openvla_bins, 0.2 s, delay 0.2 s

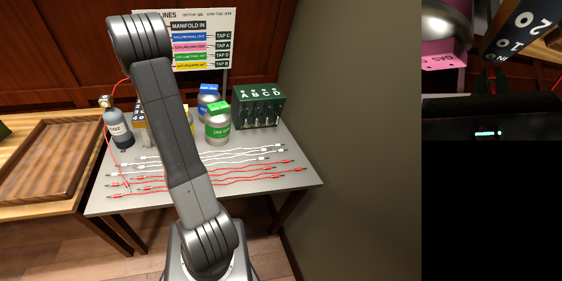R -327 -254 894, -42 13 90, -79 44 -43, 14. Base. Head -2 45. Camera 697, 0 -71 -71

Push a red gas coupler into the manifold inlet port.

128 135 135 128 128 128 0 128 128 128 128 128
